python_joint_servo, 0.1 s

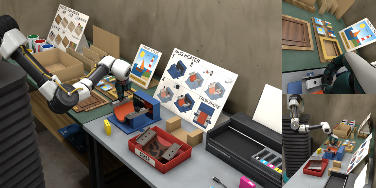R joints 5 42 98 60 -68 -29, 450 -389 108, -1 0 -100, 84 54 -1, 19, tips 14 30 124, 24 64 125, 6 65 125, -10 42 57, -22 41 51. Torso joints 440. Base. Camera -769 -1297 952, 74 48 -48, 54 -84 0
arm.servo_j([0.084, 0.734, 1.711, 1.043, -1.192, -0.502])
arm.gripper.move(0.019)
arm.move_thumb(0.014, 0.030, 0.124)
arm.move_index(0.024, 0.064, 0.125)
arm.move_middle(0.006, 0.065, 0.125)
arm.move_ring(-0.010, 0.042, 0.057)
arm.move_little(-0.022, 0.041, 0.051)
torso.move(0.440)
base.move(0.000, 0.000, 0.000)

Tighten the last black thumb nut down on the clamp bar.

arm.servo_j([-0.005, 0.654, 1.827, 0.659, -1.120, 0.008])
arm.gripper.move(0.004)
arm.move_thumb(0.018, 0.050, 0.117)
arm.move_index(0.022, 0.055, 0.122)
arm.move_middle(0.006, 0.055, 0.121)
arm.move_ring(-0.011, 0.042, 0.056)
arm.move_little(-0.021, 0.041, 0.051)
